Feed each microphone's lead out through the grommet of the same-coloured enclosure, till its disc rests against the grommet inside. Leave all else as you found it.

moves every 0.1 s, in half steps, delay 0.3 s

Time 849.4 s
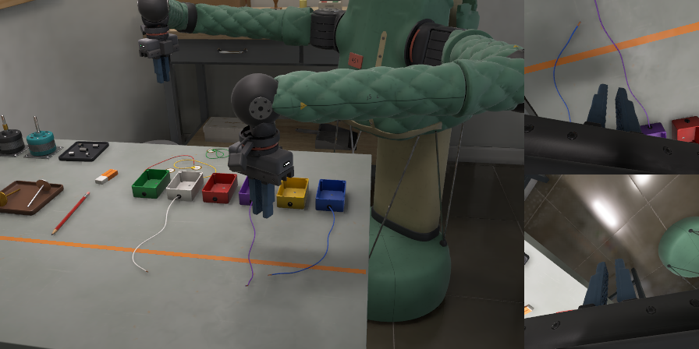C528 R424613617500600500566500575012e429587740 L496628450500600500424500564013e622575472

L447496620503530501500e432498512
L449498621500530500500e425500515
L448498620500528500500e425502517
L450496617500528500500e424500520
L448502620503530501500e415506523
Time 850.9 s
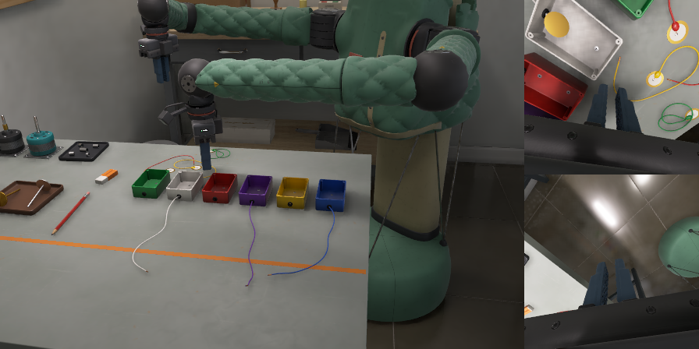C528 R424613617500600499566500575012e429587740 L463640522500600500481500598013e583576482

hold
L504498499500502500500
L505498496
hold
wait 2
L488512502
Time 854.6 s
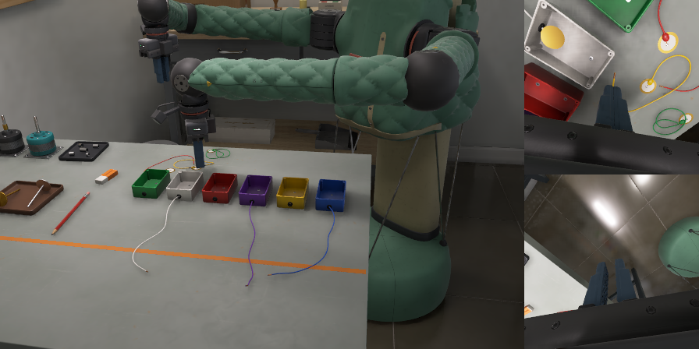C528 R424613617500600499566500575012e429588740 L459639522500600500481500598000e579576483

L566452495501464502500e547480483
L591452492500452500500e568476477
L607466490500448500500e582486474
L612486490502448499500e588500473
L615496483502448499500e597504474
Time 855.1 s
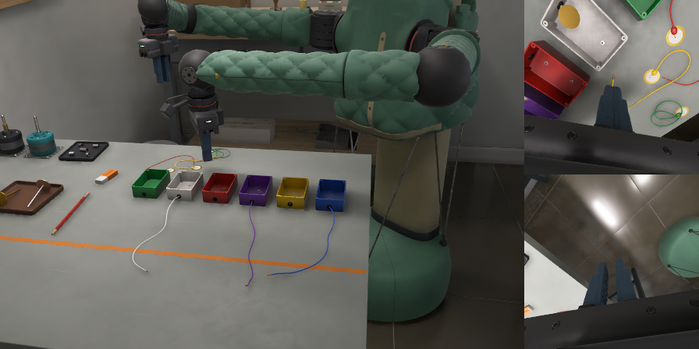C528 R423613617500600499566500575012e429587740 L466633522500600500467500594000e586573481

L614498474502448499500e603502479
L609498459500446500500
L599500444499448498500
L587512431501450497500
L573526426502454499500e576526493
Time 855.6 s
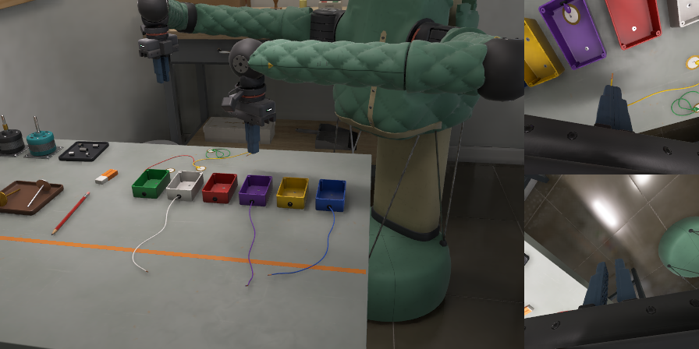C528 R424613617500600499566500575012e429587740 L497629517499600500424499565000e620570473

L542536429500470500500e545524496
L512538436500486500500e512520498
L498542454e495520498
L496538472
R501496504 L498530484
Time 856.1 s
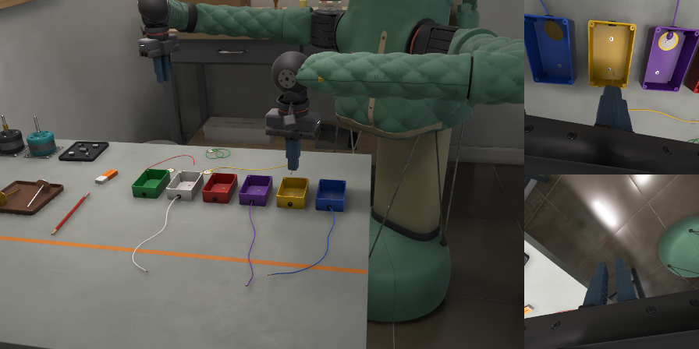C528 R424613617500600499566501575012e429587740 L514634501499600500406499533000e638575472

L499520485
L499508492
hold
R502498499 L501498502
hold
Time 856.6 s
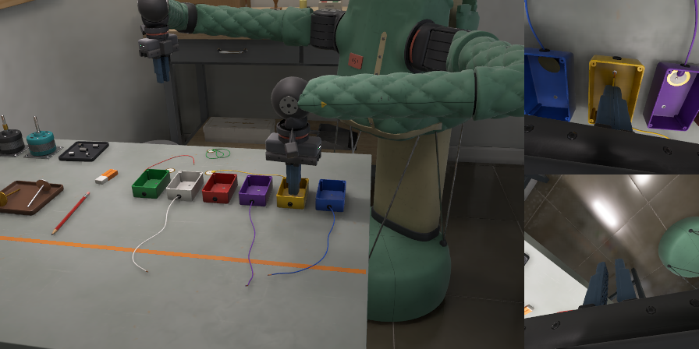C528 R424613617500600499566500575012e429588740 L514643492500600500405500532000e638579471

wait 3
L501496502
hold
L501498502
hold
hold
L500496496500498500500
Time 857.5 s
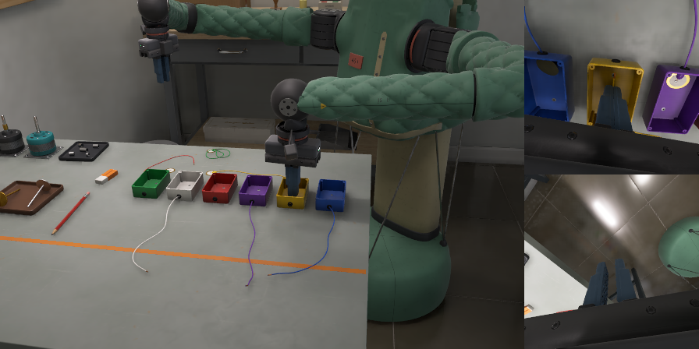C528 R424613617500600499566500575012e429588740 L513644492500600500405500532000e638579471

L501496491500496500500
L501498491
L500498494
L500496494
L500496496
L501498497
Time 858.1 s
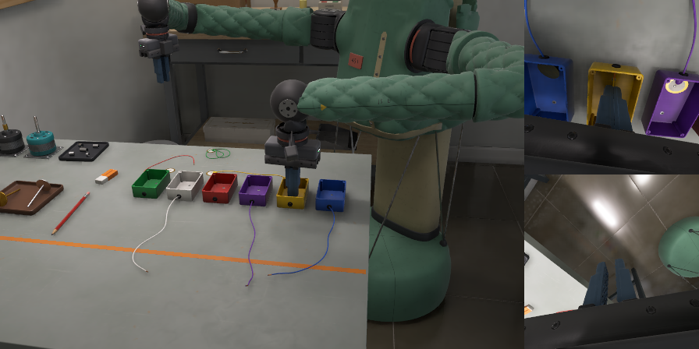C528 R424613617500600499566500575012e429588740 L513644490500600500405500530000e638579471

hold
hold
hold
L500496500
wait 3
L500498496
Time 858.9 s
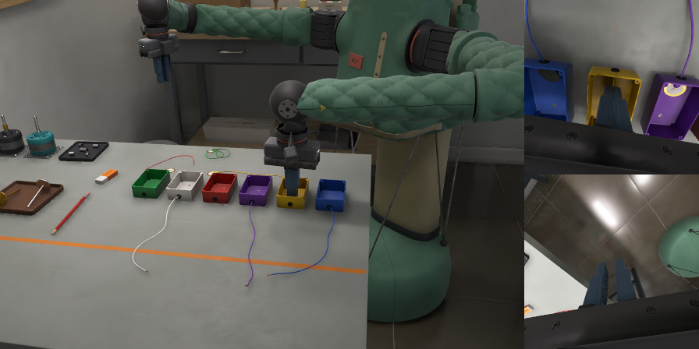C528 R424613617500600499566500575012e429588740 L513644489500600500405500530000e638579471

L501496491
L500496489
L498498488
L498498488
L499498492
L500496496
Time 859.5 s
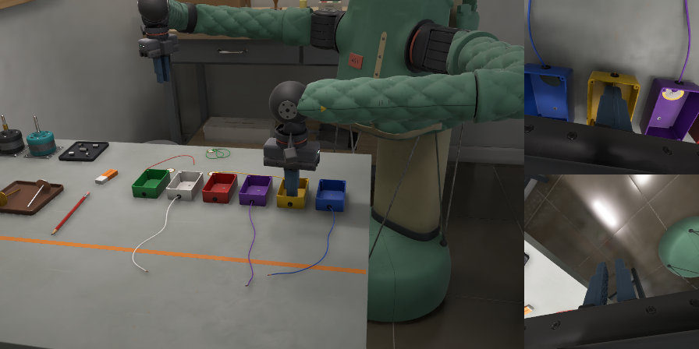C528 R424613617500600499566500575012e429588740 L512644487500600500405500530000e638579471

hold
hold
hold
hold
L503498501500500500513
hold
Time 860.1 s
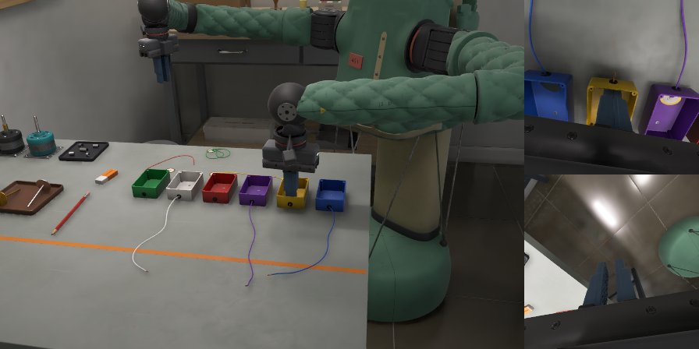C528 R424613617500600499566500575012e429588740 L512644485500600500405500530000e638580471

hold
hold
L501490502500498500500
L501480502500496500500
L501472502500494500500
L500468500500492500500e485488501
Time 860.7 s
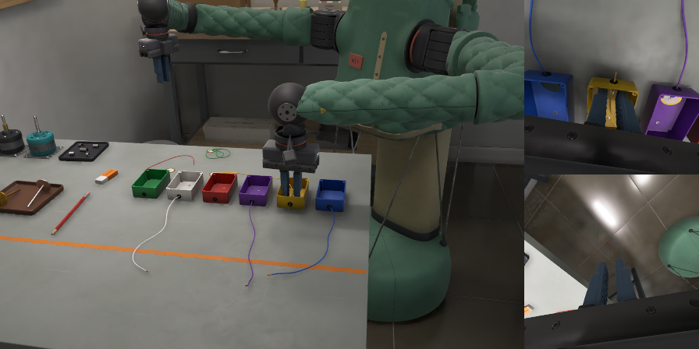C528 R424613617500600499566500575012e429588740 L512644485500600500405500530013e638580471

L499470492498490501500e485488501
L496478478498488501500e487492500
R501498502 L495492470500492500500
L495502470500496500500
L496514478
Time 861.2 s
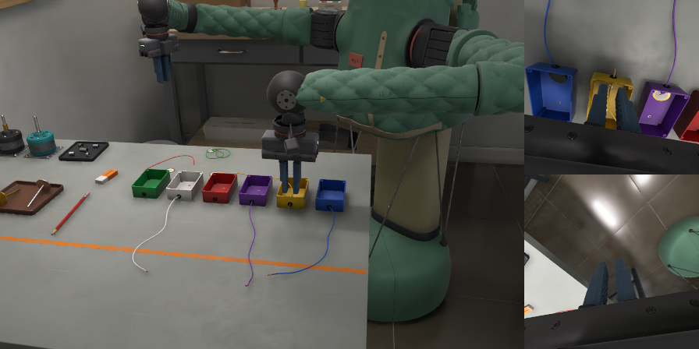C528 R424613617500600499566500575012e429587740 L512637484500600500403500523013e638577472

L498524490
L501532497500500500500
L503532501
L501524502
L501510502
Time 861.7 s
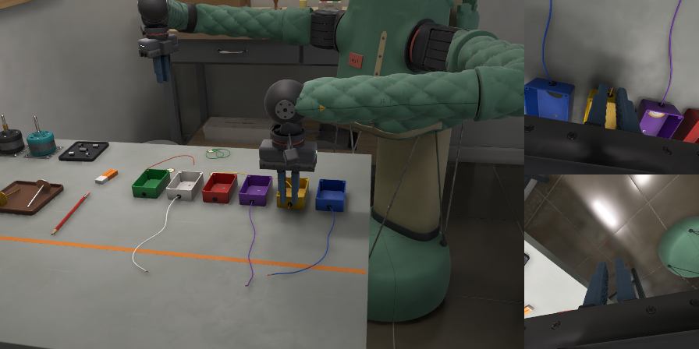C528 R424613617500600499566500575012e429587740 L510641478500600500402500520013e637578471

hold
hold
L503496501500500500487
hold
hold
L500498500
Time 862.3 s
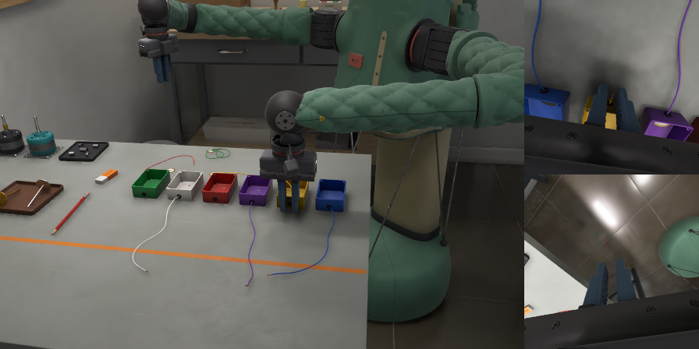C528 R424613617500600499566500575012e429587740 L510646478500600500402500520013e637580471

L499498498
L497494480e481496501
L493490458
L488484432
L483484415
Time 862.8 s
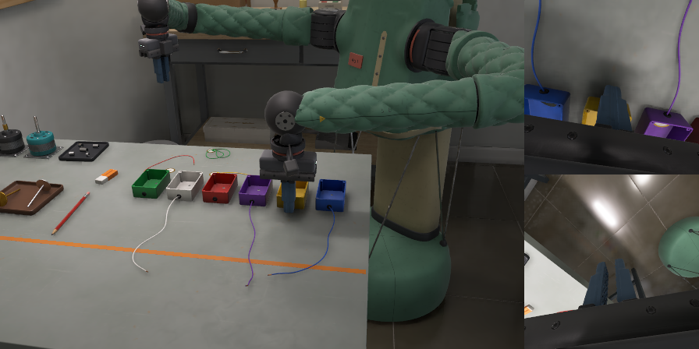C528 R424613617500600499566500575012e429587740 L510646478500600500402500520000e637581471

L481488403
L480494401e458502501
L481500404e456504502
L482502413e449506502
L486506428
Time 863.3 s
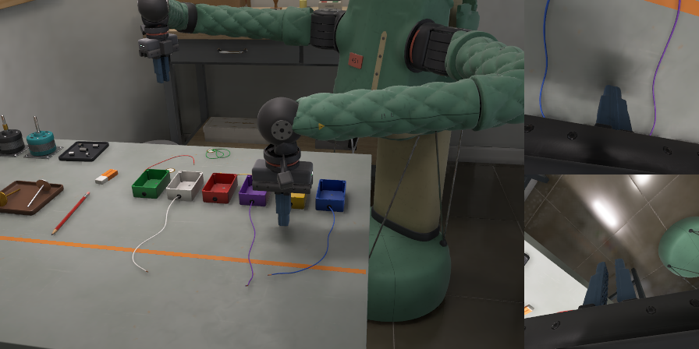C528 R424613617500600499566500575012e429587740 L506643459500600501402500520000e633580471

L488502445
L494500460
L494496468
L494496468
L492496462
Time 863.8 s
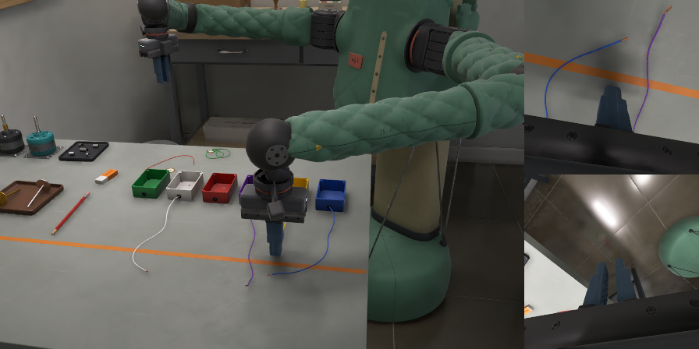C528 R424613617500600499566500575012e429587740 L502645438500600501402500520000e624581471

L490496450
L488496438e445506508
L488496438e434506507
L488494440e435508509
L491496452
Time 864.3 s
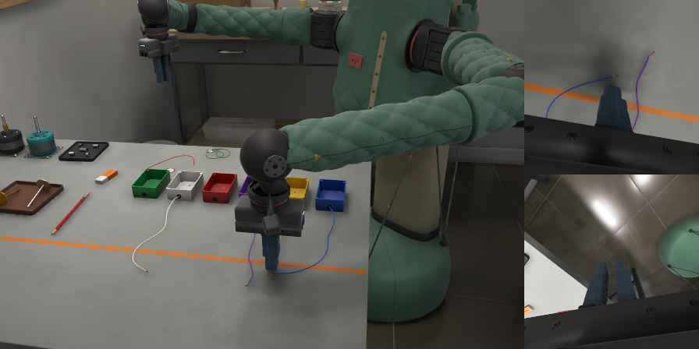C528 R424613617500600499566500575012e429587740 L500644425500600500402500520000e617582472

L494496460
L496498472
L496496478
L500496487
hold
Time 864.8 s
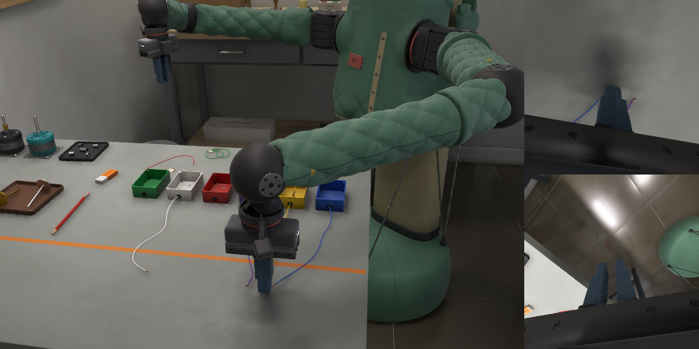C528 R424613617500600499566500575012e429588740 L497644412500600501402500520000e609582473

hold
hold
hold
L501496502500500500513
hold
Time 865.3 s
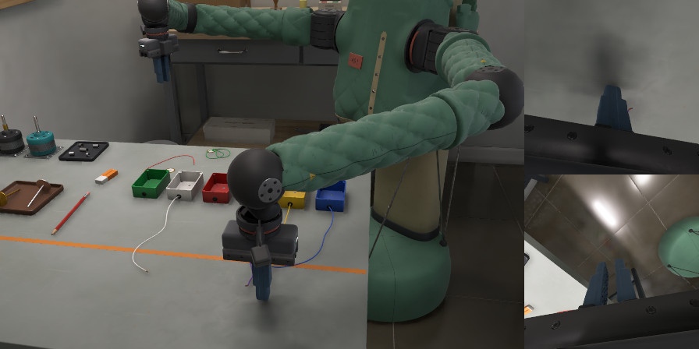C528 R424613617500600499566501575012e429588740 L496644409500600500402500520000e606583474

hold
hold
L501492504
L499470509500498500500
L497446520500496500500
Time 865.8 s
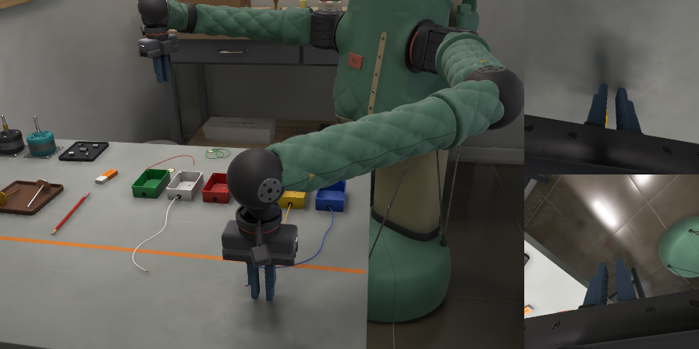C528 R424613617500600499566500575012e429588740 L496644409500600500402500520013e606583474

L488424549500492500500e492470507
L482420577500488500500e494464507
L473440604500488500500e493474505
L467474619500490500500e491490503
L463494625500490500500e484498504
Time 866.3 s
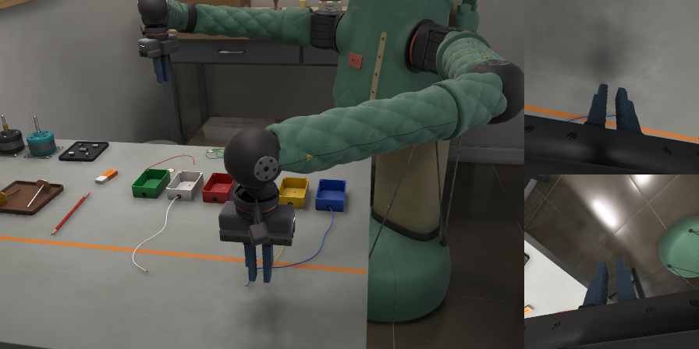C528 R424613617500600500566500575012e429587740 L495635414500600500401500517013e608579474

L466500626502488499500e476500505
L465498628502490499500e470498507
L463498631503490501500e467496508
L465496628501490502500e460498508
L465498630500490500500e455498510
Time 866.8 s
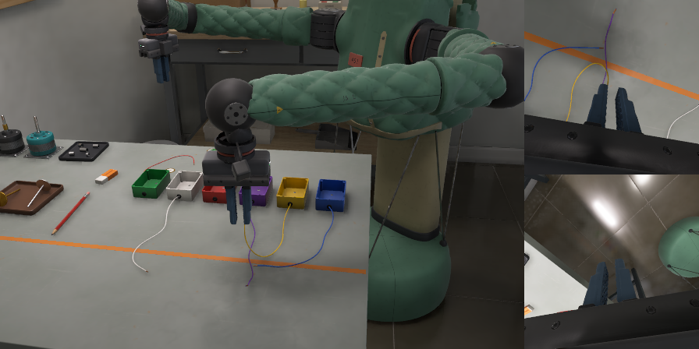C528 R424613617500600499566500575012e429587740 L486628444500600499400500507013e610573474

L465498630502490499500e447498513
L466500626502488499500e442500515
L464498627502488499500e439496519
L466498626501490502500e437496519
L467498623501490502500e434496523
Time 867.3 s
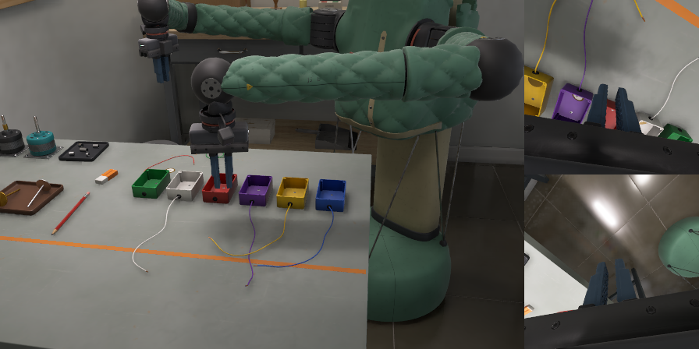C528 R424613617500600499566500575012e429588740 L475628481500600499400500496013e601569477

L468498625502490499500e429494527
L468498625502490499500e424494531
L466498626500490500500e421496534
L467504623500490500500e420502536
L469514616501490502500e422504538
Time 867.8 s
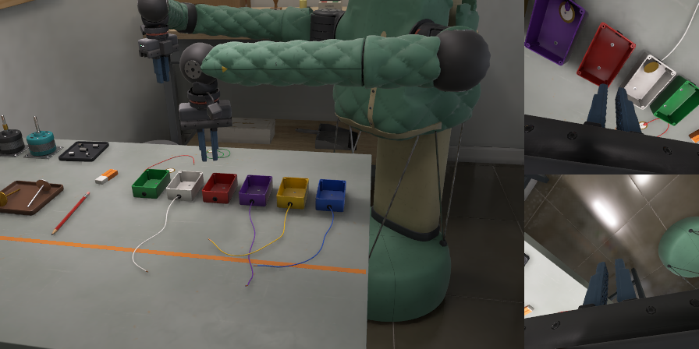C528 R423613617500600499566500575012e429587740 L466628511500600500401500487013e589566481

L476534596503490501500
L482548573502492499500
L489546540500494500500
L495534521
L501516508501498502500
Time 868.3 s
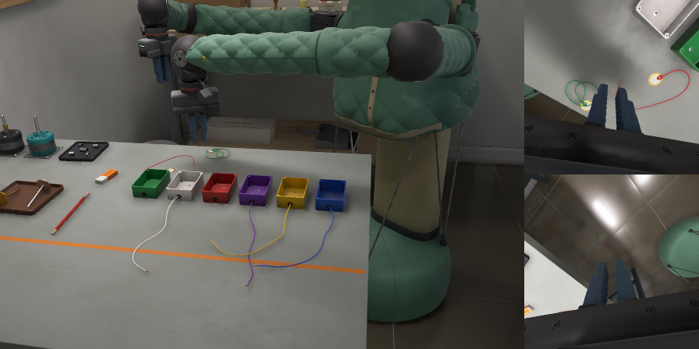C528 R423613617500600499566500575012e429587740 L457632543500600500402500478013e571565490

L503502503
hold
hold
L502498499
hold
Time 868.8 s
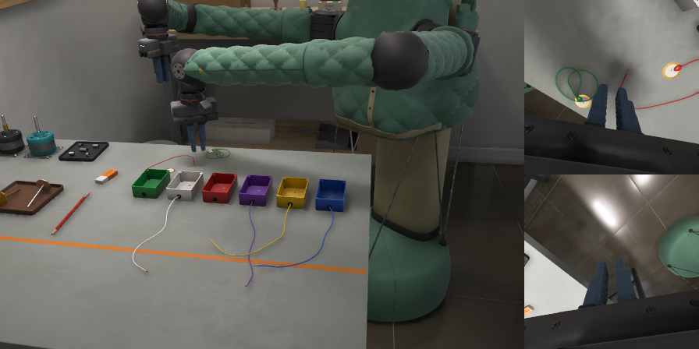C528 R423613617500600499566500575012e429587740 L455640549500600500403500475013e567569491

L504498499
L503498497
hold
hold
hold
L490512495500510500500
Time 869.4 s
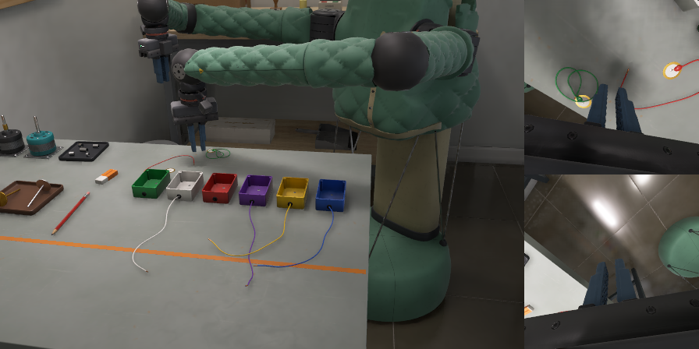C528 R423613617500600499566500575012e429587740 L455640548500600500403500475013e567569491

L479526491500520500500e474526510
L482532492500516500500e476526509
L492524496500508500500e483522506
R504496500 L500514500e487518505
hold
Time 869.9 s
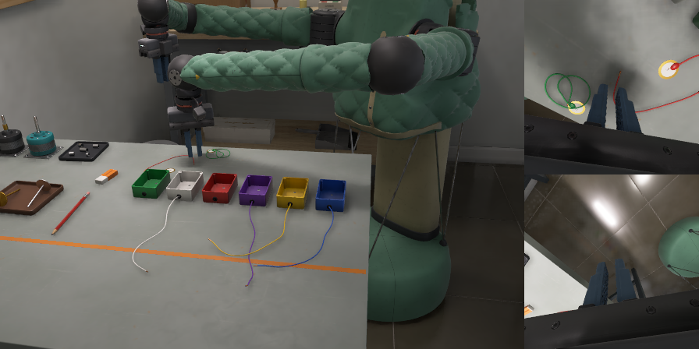C528 R423613617500600499566500575012e429587740 L451645547500600500401500484013e564572492

hold
hold
hold
L503498501
hold
hold
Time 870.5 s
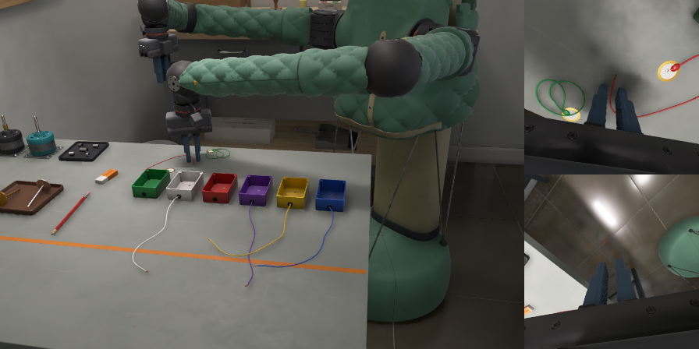C528 R423613617500600499566500575012e429587740 L451647547500600500401500485013e564572492

L503498501500500500487
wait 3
L502488499
L501470497
L503460497
L504462499
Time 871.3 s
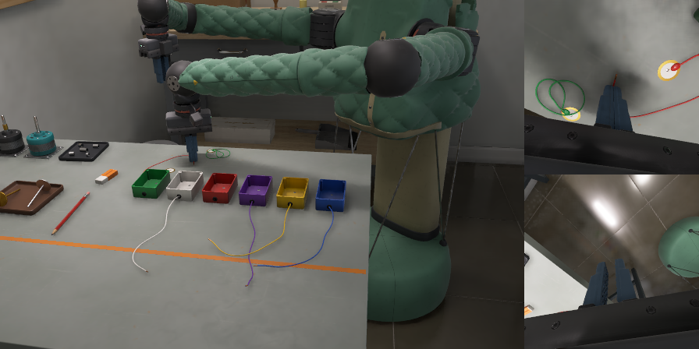C528 R423613617500600499566500575012e429587740 L451647547500600500401500485000e564572492

L503474501
hold
hold
hold
L509480490500504500500e499494503
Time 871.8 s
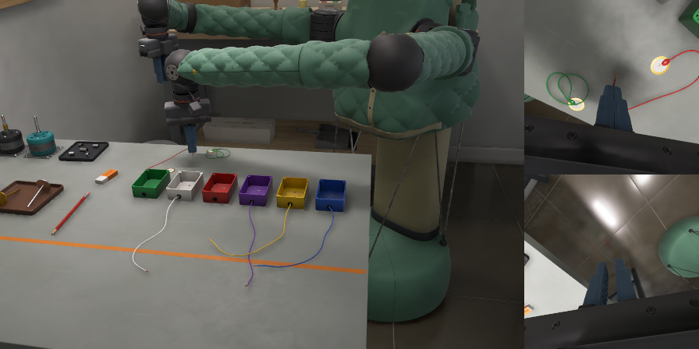C528 R424613617500600499566501575012e429587740 L451639547500600500401500485000e565570492

L518462479500510500500
L532450460500516500500
L548450439500520500500
L557466423501522502500e564502465
L562486415500522500500e568512464
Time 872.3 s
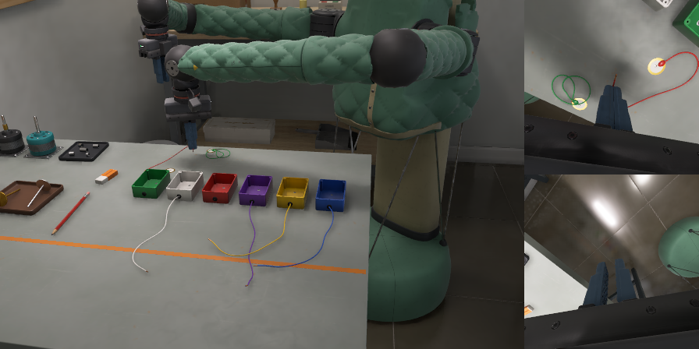C528 R423613617500600499566501575012e429587740 L453635544501600500400501490000e569566490

L560498409500522500500e567516467
L556502409500522500500e563520470
L544514413500520500500e549528476
L535530417500516500500e535534480
L517538430500508500500e517528489
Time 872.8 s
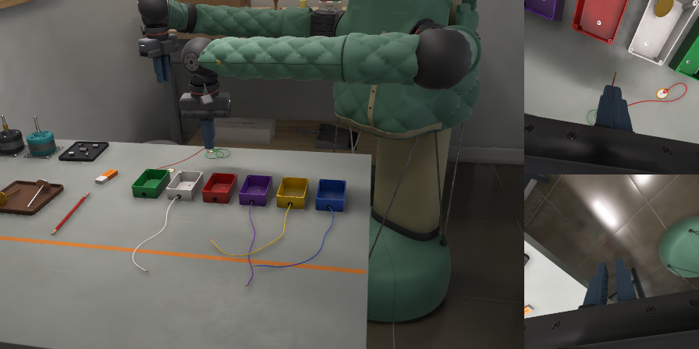C528 R424613617500600499566501575012e429587740 L466629525500600500400500508000e586567482

L500536442e500526496
L494538462
R503496501 L497536475
L500528483
L501516485
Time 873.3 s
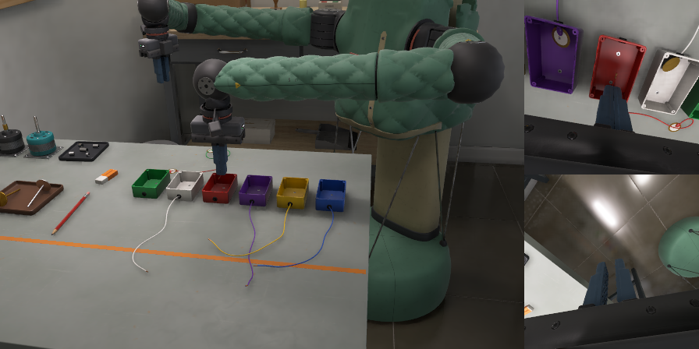C528 R424613617500600499566500575012e429587740 L473638504500600500402500519000e596574477

L501506491
L501500497
hold
hold
hold
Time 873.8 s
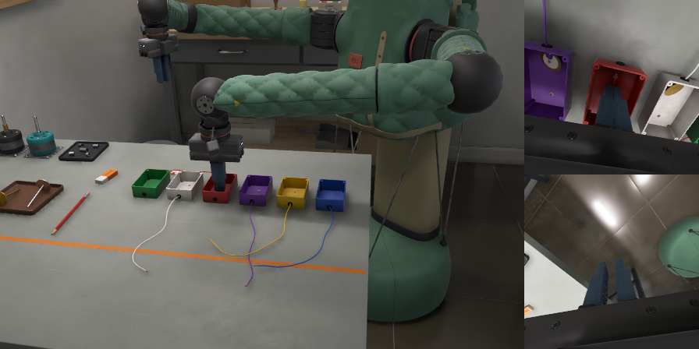C528 R424613617500600499566501575012e429587740 L472644500500600500402500519000e596576477

hold
hold
L503496501500502500500
hold
hold
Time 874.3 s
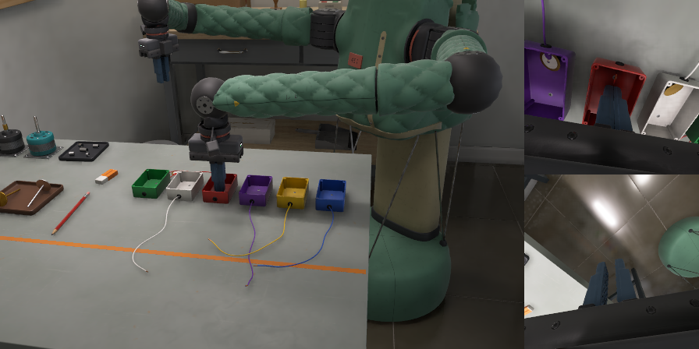C528 R424613617500600499566500575012e429587740 L472644500500600500402500519000e596576477

hold
L502498495
L501498491
L501496491
L502496493
L502496493
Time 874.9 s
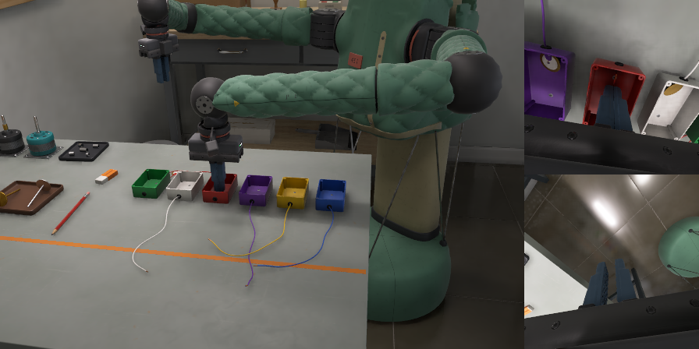C528 R424613617500600499566500575012e429587740 L472644499500600500402500520000e596576477

L502498493
L500498496
L501498497
hold
hold
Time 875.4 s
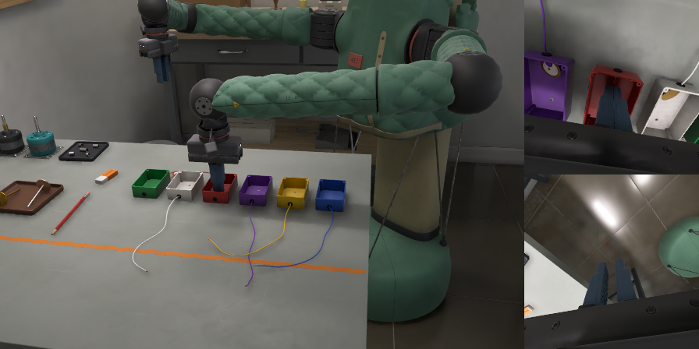C528 R424613617500600499566500575012e429587740 L472644498500600500402500520000e596577477

hold
L502496495
L501496491
L500498489
L500498487
L500496487
L500496489
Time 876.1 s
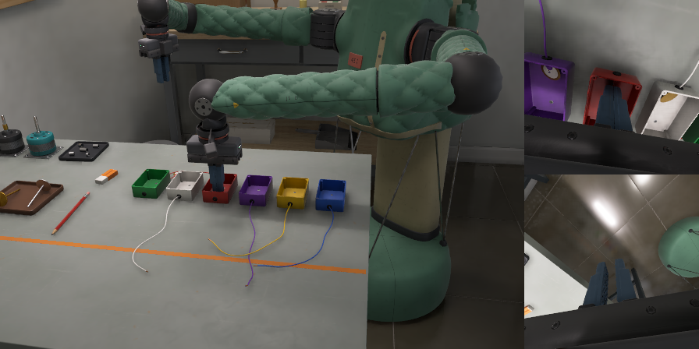C528 R424613617500600499566500575012e429587740 L471644496500600500402500520000e596577477

hold
hold
hold
hold
hold
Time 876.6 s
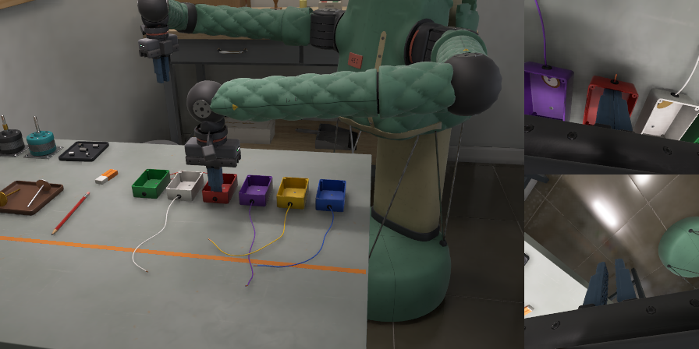C528 R424613617500600499566500575012e429587740 L471644494500600500402500520000e596577477

L502498499500500500513
hold
hold
hold
hold
L503488501
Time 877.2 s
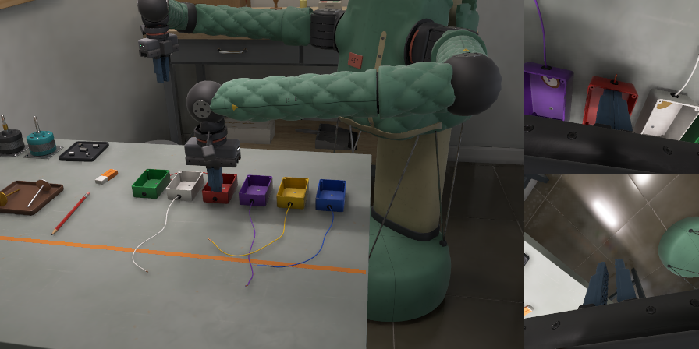C528 R424613617500600499566500575012e429587740 L471644494500600500402500520008e596577477

L503476501e487494505
L503468501e491486505
L503468497
L501474487
L497482474
